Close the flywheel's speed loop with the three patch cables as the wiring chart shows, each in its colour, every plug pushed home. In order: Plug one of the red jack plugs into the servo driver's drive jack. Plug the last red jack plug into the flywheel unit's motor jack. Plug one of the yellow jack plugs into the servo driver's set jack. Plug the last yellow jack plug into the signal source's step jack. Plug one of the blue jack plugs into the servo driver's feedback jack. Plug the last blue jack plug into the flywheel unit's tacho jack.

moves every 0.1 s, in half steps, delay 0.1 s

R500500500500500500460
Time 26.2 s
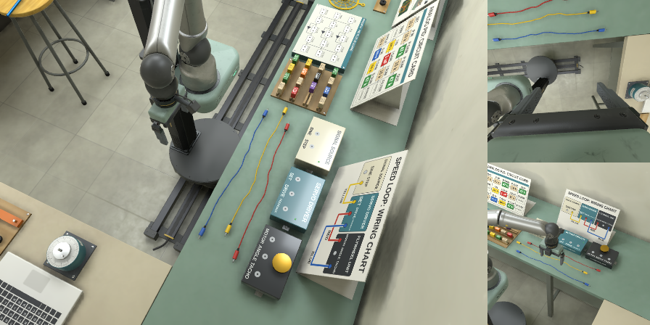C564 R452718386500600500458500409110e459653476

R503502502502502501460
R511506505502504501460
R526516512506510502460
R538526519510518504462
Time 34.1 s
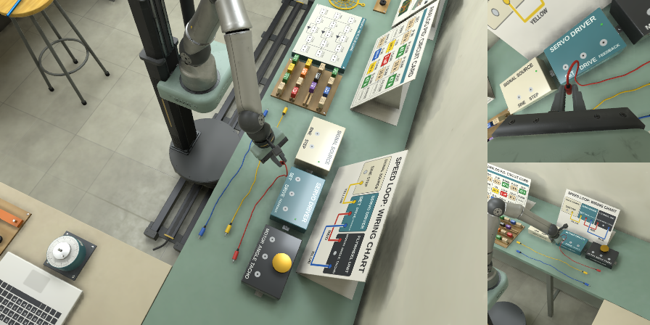C564 R534770382547586483429526434012e488662461

R518508457471480489500e505514470
R519510458471478489500
R522510457473478487500
R519510458473480487500
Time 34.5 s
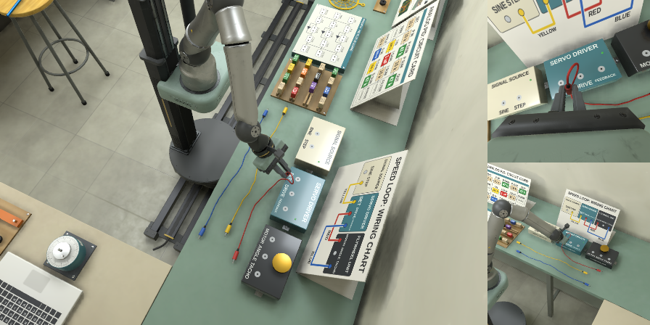C564 R538772373558577474443516419012e488665454

R519512462473482490500
R516516467477484492500
R512520477481486493500
R508520484487490494500
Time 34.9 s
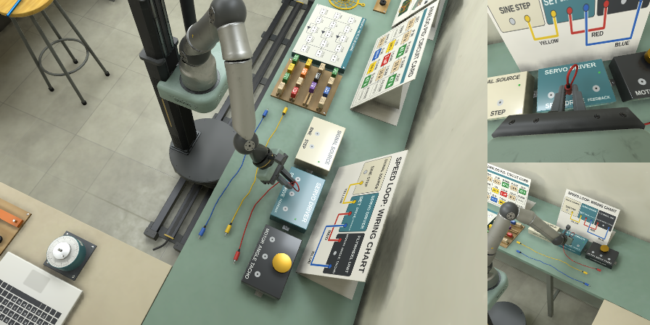C564 R542775365567568469455504411012e490670445

R505516489493494496500
R503512495497496498500
hold
hold
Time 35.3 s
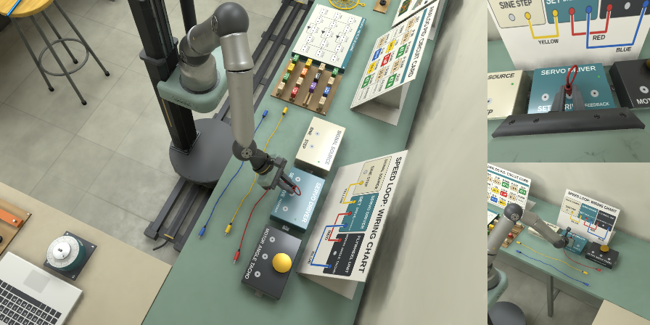C564 R543778363570564469459501409012e492673441

R500502500
hold
hold
hold
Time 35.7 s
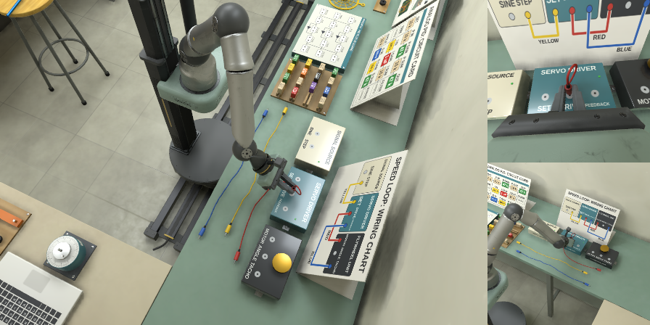C564 R543778363570564469459501409012e492674441

hold
hold
hold
hold
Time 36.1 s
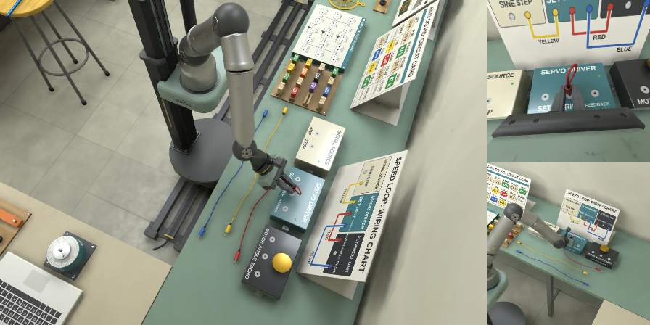C564 R543778363570564469459501409012e492674441

hold
hold
hold
hold
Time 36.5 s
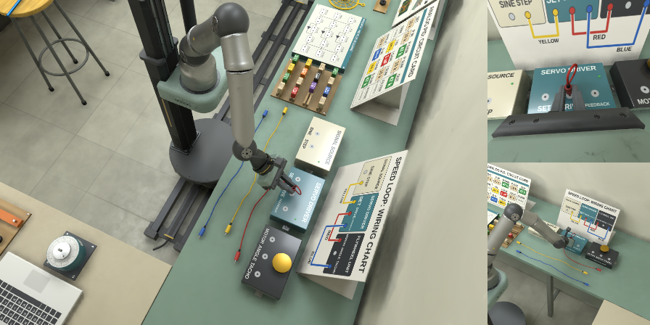C564 R543778363570564469459501409012e492674441

hold
hold
hold
hold
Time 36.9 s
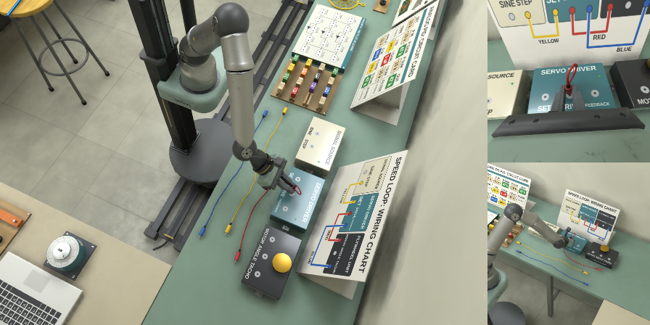C564 R543778363570564469459501409012e492674441

hold
hold
hold
hold
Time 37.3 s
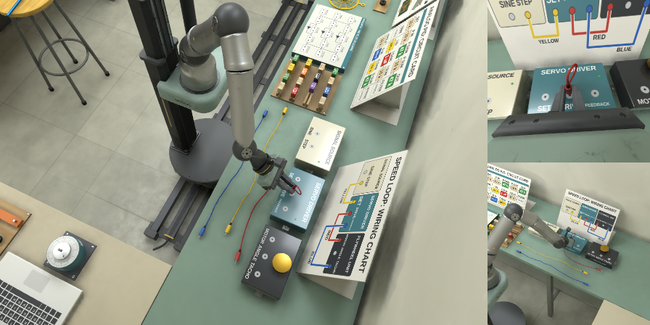C564 R543778363570564469459501409012e492674441

hold
hold
hold
hold
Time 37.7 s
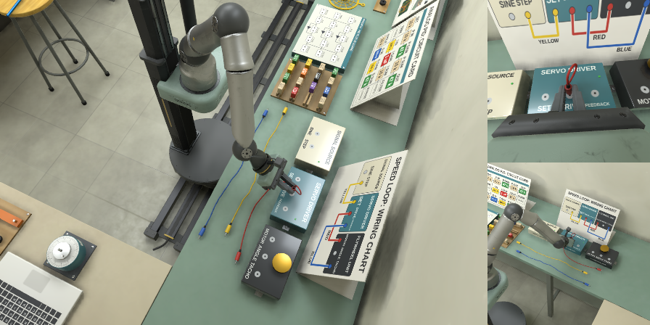C564 R543778363570564469459501409012e492674441

R500502500498500499500
R500506500
R500512500498500499500
R500516500
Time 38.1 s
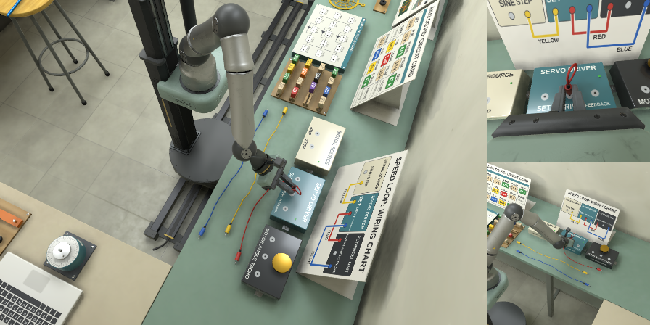C564 R543779363570564468459500409012e492674440

R500516500498500499500
R499516502
R500518500
R500522500
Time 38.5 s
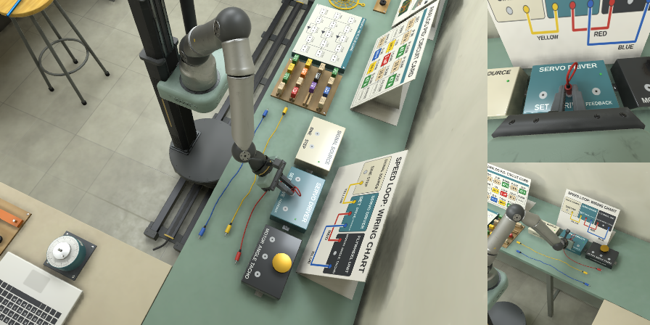C564 R543782363571562468459499409012e494675439

R500520500
R500520500
R500514500
hold
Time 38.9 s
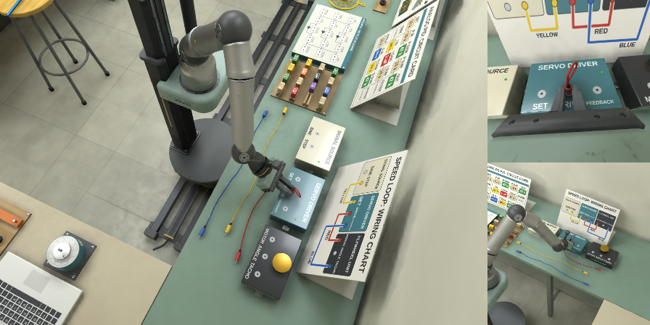C564 R543784363572562467459499409012e494677437

hold
R500504500
R500498500
R500496500
hold
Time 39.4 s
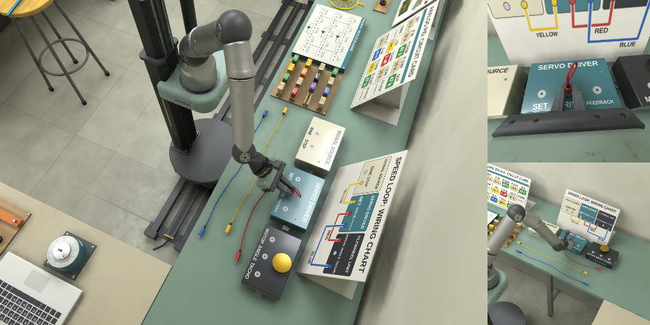C564 R543784363571563468459499409012e494677438

hold
R500496500500500500518
hold
hold
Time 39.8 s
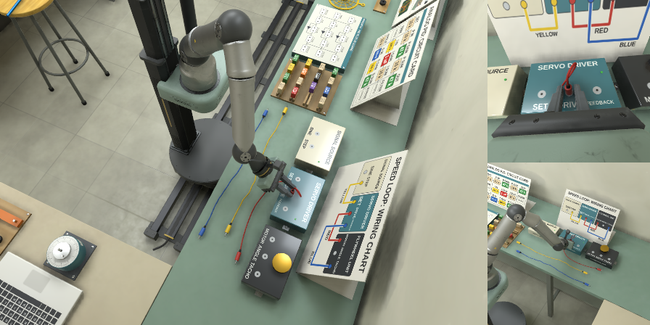C564 R543784363570563468459499409030e494676438

hold
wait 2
R493496503
R489490507
R480482509499498502500
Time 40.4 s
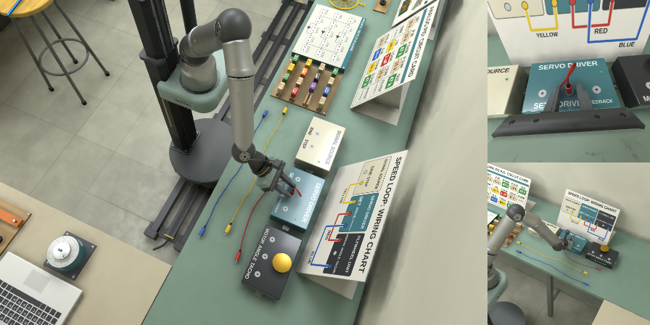C564 R542783363571563468459499409030e494676438

R471480512497496505500
R464478515494492513500
R463476517493486519500
R462478519492482523500
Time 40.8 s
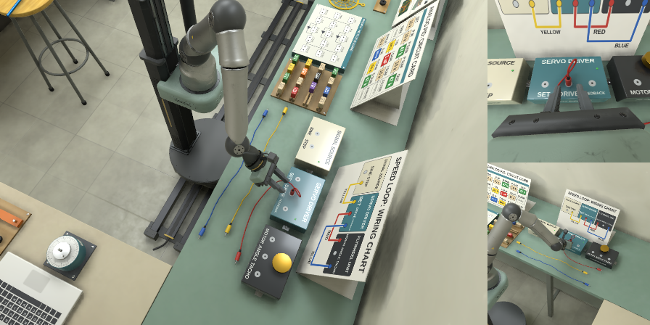C564 R536778366568567469464494407030e490671442

R460482518490480527500
R463484514489478529500
R464486508489478529500
R469490497487478527500
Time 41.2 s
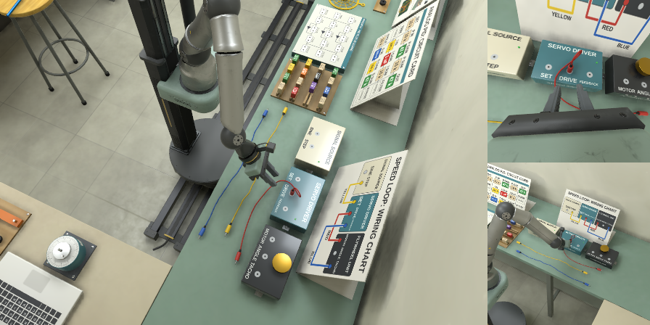C564 R527774370558577473482480404030e486666449

R471496486487478527500
R476500475489478529500
R477504464489478529500
R481506459489478529500
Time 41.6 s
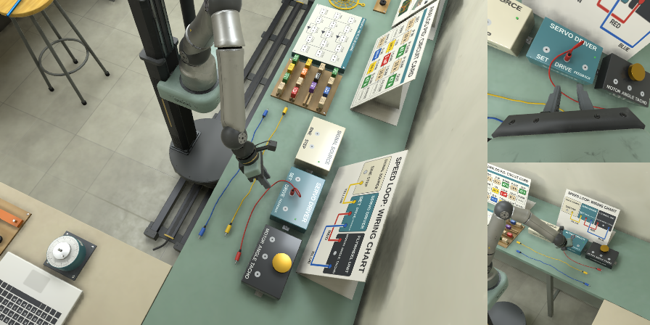C564 R521773366545586474503470405030e487666451

R481506459489480529500
R479504458489480529500
R481504459487478527500
R481504459487478527500
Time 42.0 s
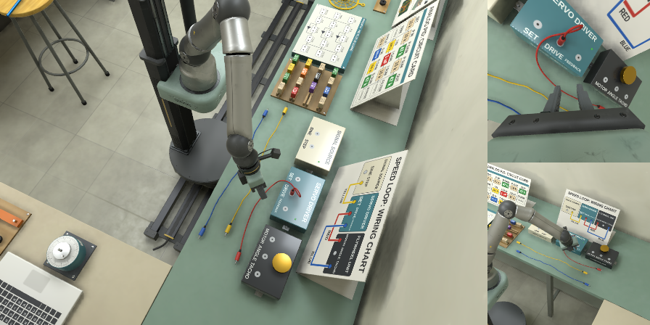C564 R517774356530592473526465410030e493670448

R479502458487478527500e534524488
R480502457489478529500e534526488
R482504458489480529500e529526488
R477504457487480527500e525524487
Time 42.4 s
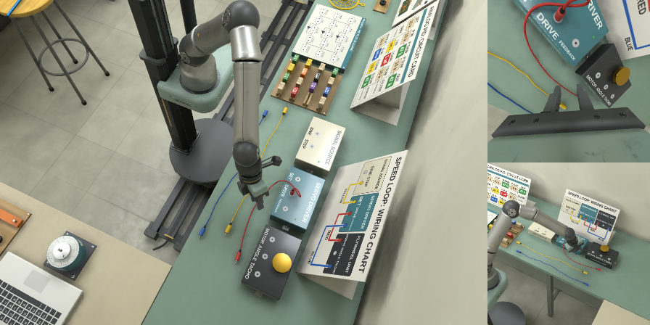C564 R512775347515594469548466419030e499675445

R480502457487478527500
R480502457486478529500
R480502457486478529500
R482502458487478527500
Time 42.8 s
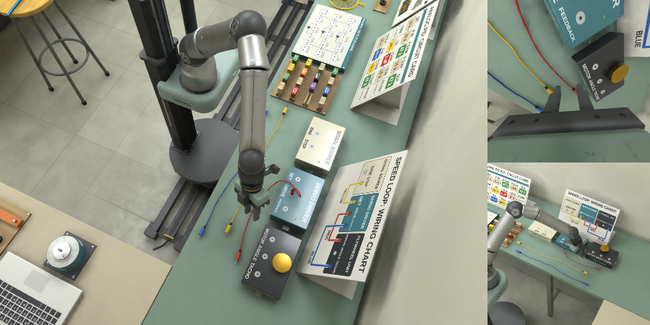C564 R508776338501592461568471432030e505680442

R480500457487478527500
R480502457489480529500
R482504458489480529500
R483512463487478527500
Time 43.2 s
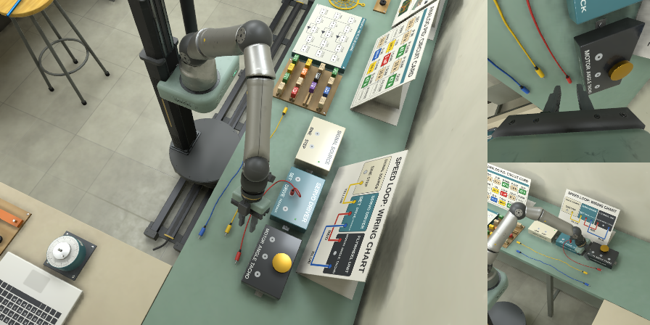C564 R503776328488587452583482447030e509686438

R486520470487478527500
R493532481489480524500
R496538491492484521500
R498532496493488515500
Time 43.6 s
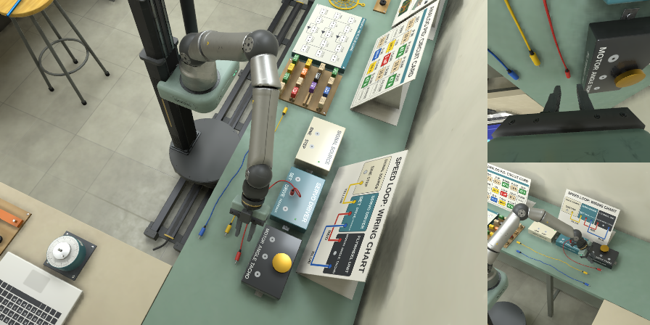C564 R501782322481580443592495462030e513692436

R499522497494492510500
hold
hold
hold
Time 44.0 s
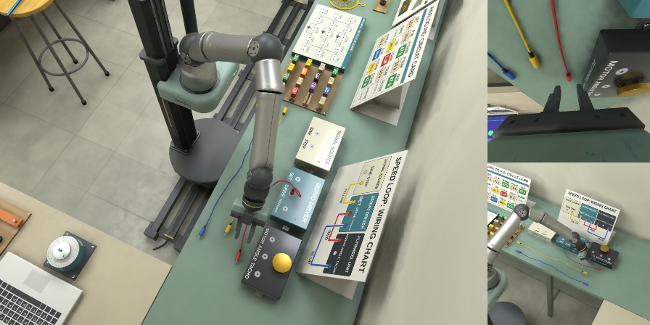C564 R501785322478576439594500467030e517696436

hold
R499504497
R497510493e504512493
R495518485
R494524480
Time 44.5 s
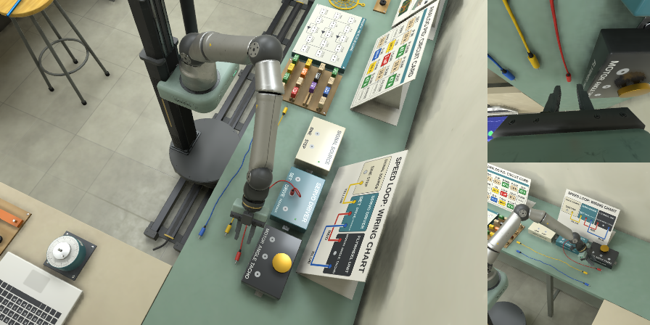C564 R500786321478576439594500466030e517697436

R489530476
R490534475
R492532476500502500500
R492528479
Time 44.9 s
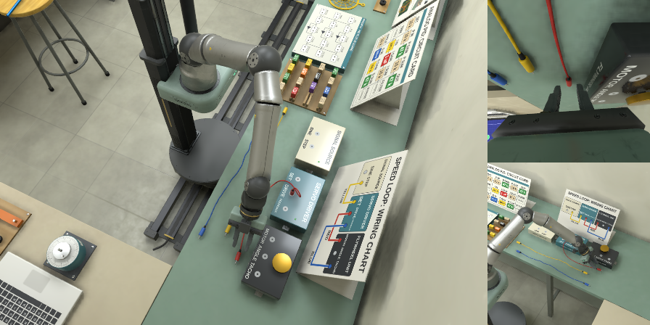C564 R499793316478576439594500466030e516702430

R494522484
R496516488
R498510492
R497506493
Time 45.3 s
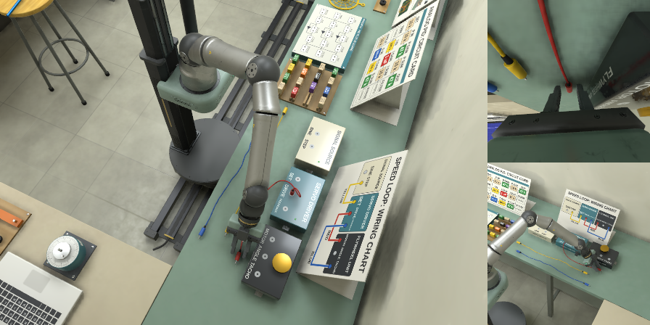C564 R497798312478576440594500465030e515707426

hold
hold
R502500501500500500469
hold
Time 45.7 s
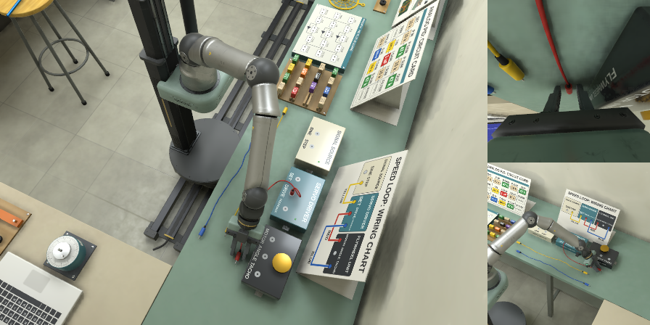C564 R497798311478576440594500466030e515708425

R500500500
hold
hold
hold
R500492500501500498500
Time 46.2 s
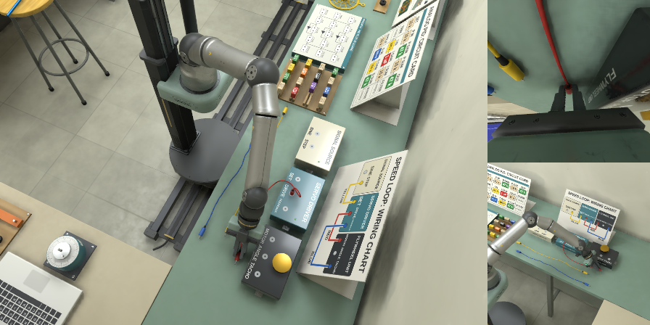C564 R497798312478577440594500465012e515708425

R500484500503504495500
R501474503504508490500
R501468503505512484500
R501462503508516479500
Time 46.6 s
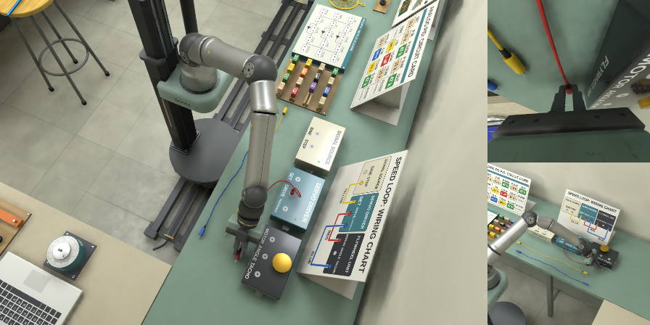C564 R497794312480579442592496462012e513705425

R502462504511518476500e474476496
R504466505512520474500e475480494
R504470505512522474500
R504470505513522473500
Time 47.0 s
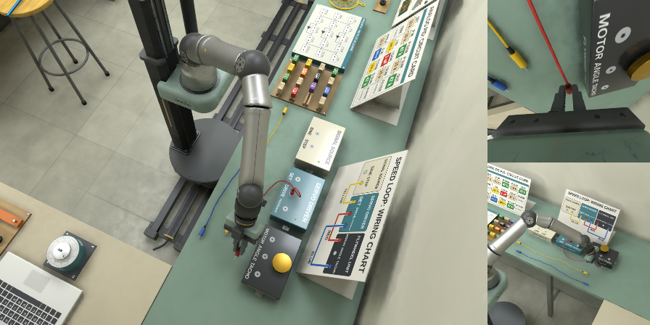C564 R498785313488587452582482446012e506699424

R504472505513522473500
R504470505511522471500
R506472509511522471500
R507472511511522471500
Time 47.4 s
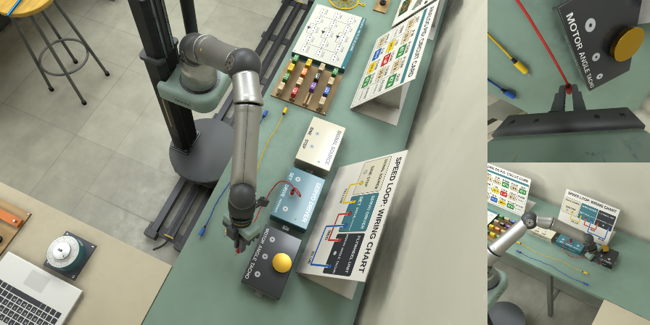C564 R499779314500592461566471431012e500695422

R509474513513520473500
R508474514512520474500
R508472514512522474500
R511476516511522471500
